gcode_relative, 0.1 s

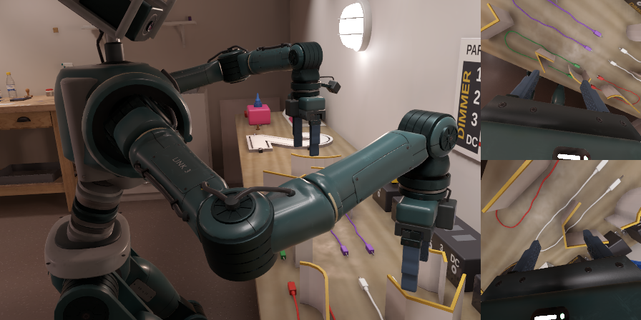R 422 -476 148, 0 0 -100, 76 65 0, 83. L 437 -68 241, 0 0 -100, -2 -100 0, 81. Base. Camera 18 -926 494, 27 92 -28, 95 -30 -5

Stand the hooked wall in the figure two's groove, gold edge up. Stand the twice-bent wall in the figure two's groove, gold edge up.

T1 G91 G1 X2.8 Y-1.1 Z-10.2 A-0.1 B0.1 C-1.0 S43.3
T2 G91 G1 X-10.7 Y-22.5 Z-12.5 A0.2 B0.0 C-0.8 S40.6
